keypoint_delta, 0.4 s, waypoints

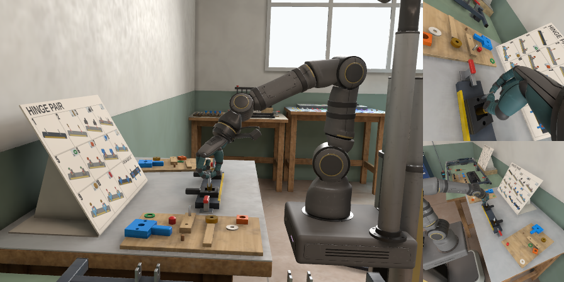R -6 264 972, -5 100 -3, -81 -6 -58, 0, tips 15 29 90, 16 44 91, 6 37 55. Base. Camera 327, 0 17 99, 100 -2 0

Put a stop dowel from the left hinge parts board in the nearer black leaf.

R500507500500499500500499499t501503499i500497499m500500500 B500500500
